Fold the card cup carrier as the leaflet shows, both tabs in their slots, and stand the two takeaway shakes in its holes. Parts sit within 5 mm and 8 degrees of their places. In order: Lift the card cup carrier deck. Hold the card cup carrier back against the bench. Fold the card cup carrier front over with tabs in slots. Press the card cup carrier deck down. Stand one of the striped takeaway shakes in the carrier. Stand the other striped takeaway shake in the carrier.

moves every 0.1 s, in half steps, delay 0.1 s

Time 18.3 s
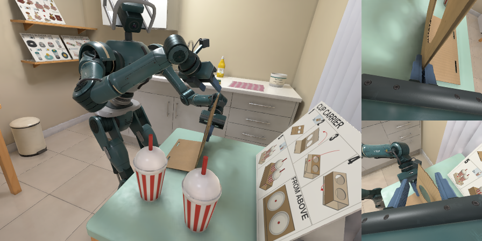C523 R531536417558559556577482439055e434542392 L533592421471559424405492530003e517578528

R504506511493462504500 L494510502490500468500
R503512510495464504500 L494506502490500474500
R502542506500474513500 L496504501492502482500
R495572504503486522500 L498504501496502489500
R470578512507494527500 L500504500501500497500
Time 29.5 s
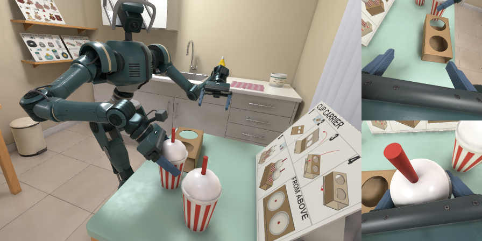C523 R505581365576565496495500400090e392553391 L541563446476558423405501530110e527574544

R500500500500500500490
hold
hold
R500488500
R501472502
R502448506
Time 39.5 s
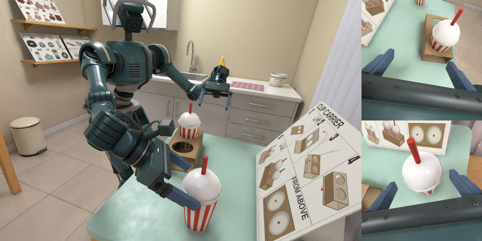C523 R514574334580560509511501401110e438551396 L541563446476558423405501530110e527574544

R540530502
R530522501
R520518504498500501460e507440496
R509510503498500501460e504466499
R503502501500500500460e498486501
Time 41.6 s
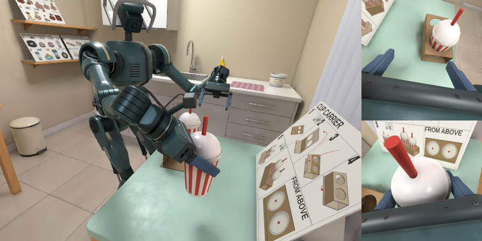C523 R521560346578560517522499402090e444550399 L541563446476558423405501530110e527574544

R484492606502466499500
R482498609502464499500e487550517
R484500606502464499500e471542507
R481498605500464500500e462534500
R481498605500464500500e459528496
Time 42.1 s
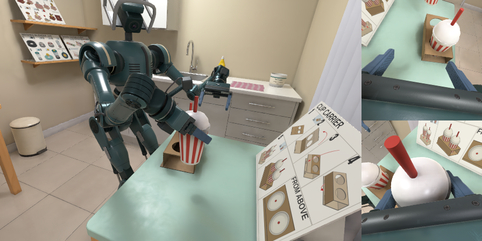C523 R516558376568560543553500415090e439565403 L541563446476558423405501530110e527574544

R481504598502466499500e460522494
R485510589502470499500e465516495
R488512567502478499500e468510493
R491512543502484499500e472504492
R496508520e483500493
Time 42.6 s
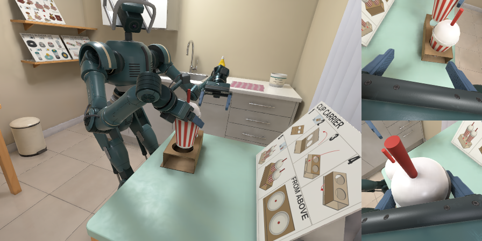C523 R512560399555560558573500432090e430569402 L541563446476558423405501530110e527574544

hold
hold
hold
hold
R500512500e486500496
R500530500e475502493
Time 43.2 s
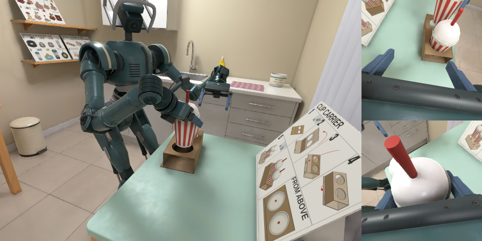C523 R512561400554559560575500433090e429569401 L541563446476558423405501530110e527574544

R497546499
R497552499
R498552501
R500550500
R500540500
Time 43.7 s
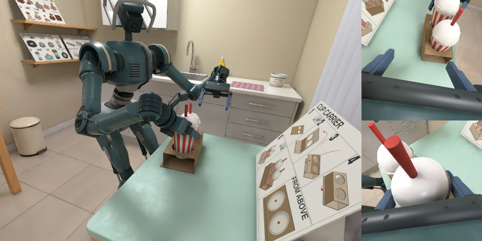C523 R512574400554559560574500433090e424573402 L541563446476558423405501530110e527574544

R500526500
R498516501
R498512501
R500508500
hold
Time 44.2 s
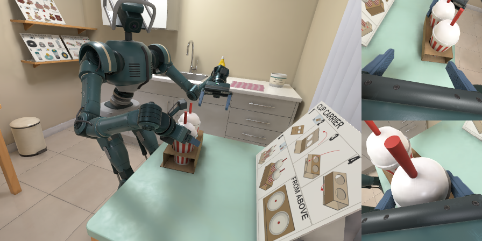C523 R512580400554559560574500433090e422575403 L541563446476558423405501530110e527574544

hold
R500508500498498501514
hold
hold
hold
R494494494500500500506
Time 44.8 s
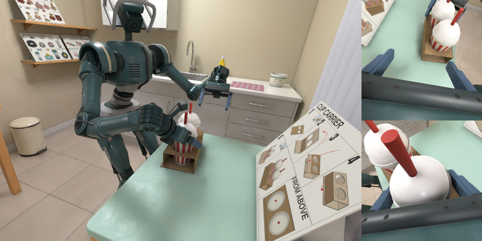C523 R512581400553560560575500434104e423575403 L541563446476558423405501530110e527574544

R484484484
R474470471
R464460461
R460454454
R460450454
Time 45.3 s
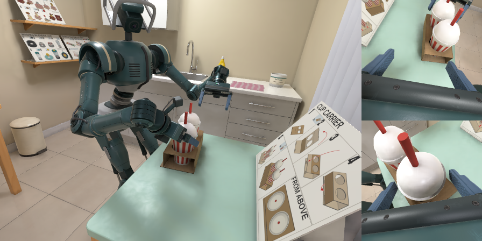C523 R507575395553560560575500434110e420572400 L541563446476558423405501530110e527574544

R461446456e476456470
R461436458502502499500e467446464
R464434461e471444467
R471442469500500500500e479448475
R479456475e490458482
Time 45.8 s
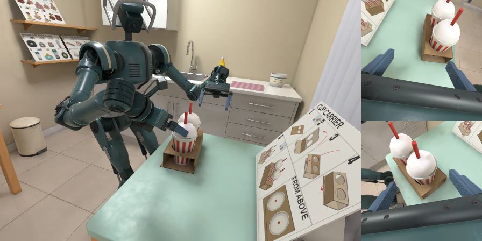C523 R496560383554559560574500433110e414560392 L541563446476558423405501530110e527575544

R486470483e493474490
R491484492e494484494
R497492497
hold
hold
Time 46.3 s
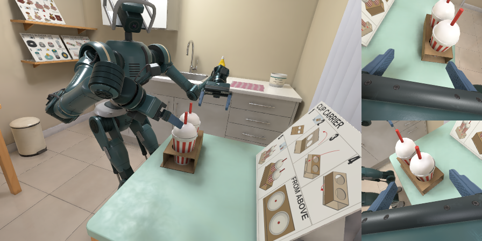C523 R493552379553560560575500434110e412553389 L541563446476558423405501530110e527574544

R500500500
hold
hold
hold
hold
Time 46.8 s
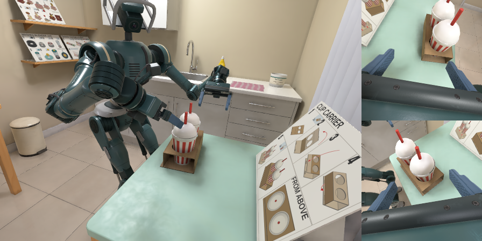C523 R493552379553560560575500434110e412553389 L541563446476558423405501530110e527574544

hold
hold
hold
hold
hold
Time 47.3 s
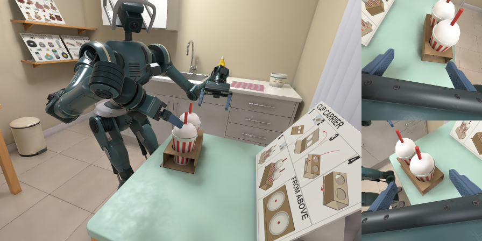C523 R493552379553560560575500434110e412553389 L541563446476558423405501530110e527574544

done
